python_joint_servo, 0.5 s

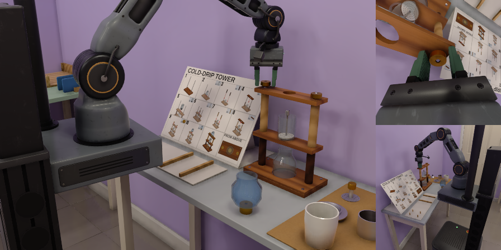R joints 8 31 89 0 60 126, 559 -69 296, 1 0 -100, -73 69 0, 38. Torso joints 548. Base. Camera -277 -984 588, 49 81 -33, 85 -52 -2
arm.servo_j([0.138, 0.545, 1.550, 0.003, 1.042, 2.191])
arm.gripper.move(0.038)
torso.move(0.548)
base.move(0.000, 0.000, 0.000)

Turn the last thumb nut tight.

arm.servo_j([0.139, 0.546, 1.546, 0.006, 1.048, 1.150])
